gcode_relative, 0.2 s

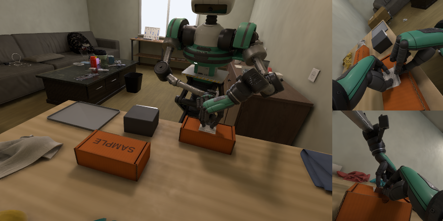R 535 210 93, 82 34 -46, 52 -12 84, 0, tips 15 34 125, 18 45 124, 7 45 64, -10 43 57, -22 41 52. L 572 217 78, 0 0 -100, -32 95 -1, 6, tips 16 -32 123, 15 -63 124, 6 -44 72, -10 -40 64, -22 -39 58. Base. Camera 1135 328 412, -78 -41 -46, -50 86 8

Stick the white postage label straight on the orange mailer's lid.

T1 M100 (thumb) -2.8 -13.3 3.4
T1 M100 (index) -0.4 4.0 1.6
T1 M100 (middle) 0.0 0.0 1.0
T1 M100 (ring) 0.1 0.1 1.0
T1 M100 (little) -0.3 -0.3 1.4
T2 G91 G1 X0.0 Y0.0 Z0.0 A0.0 B0.0 C0.0 S0.0
T2 M100 (thumb) 0.2 0.3 0.2
T2 M100 (index) 0.1 -0.3 0.4
T2 M100 (middle) 0.1 -0.1 -1.7
T2 M100 (ring) 0.0 0.0 -1.6
T2 M100 (little) 0.5 -0.5 -1.3
